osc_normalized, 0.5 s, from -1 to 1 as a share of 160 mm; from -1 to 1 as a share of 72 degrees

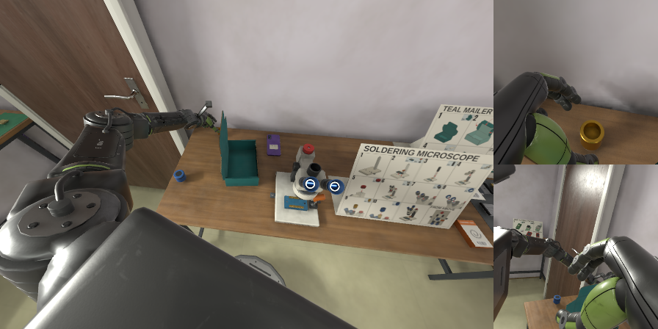R 254 -164 548, -35 61 -71, 29 79 54, 46, tips 15 16 124, 24 77 126, 7 77 125, -10 40 66, -21 39 59. L 630 486 82, 42 -37 -83, -66 -75 0, 66, tips 15 -6 124, 24 -87 125, 6 -87 125, -10 -40 66, -21 -39 59. Base. Head 26 53. Camera 89 33 662, 53 27 -80, 44 -90 0

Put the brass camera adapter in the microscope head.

[0.000, 0.000, 0.000, 0.000, 0.000, 0.000, 0.04, 0.000, 0.000, 0.000, 0.000, 0.000, 0.000, 0.000, 0.000, 0.000, 0.000, 0.000, 0.000, 0.000, 0.000, 0.000, 0.067, -0.052, -0.189, 0.002, -0.004, -0.001, -0.05, 0.000, -0.051, 0.000, 0.000, 0.056, 0.000, 0.000, 0.053, 0.001, 0.000, 0.000, 0.000, 0.000, 0.000, 0.000, 0.000, 0.000, 0.000, 0.000, 0.000]
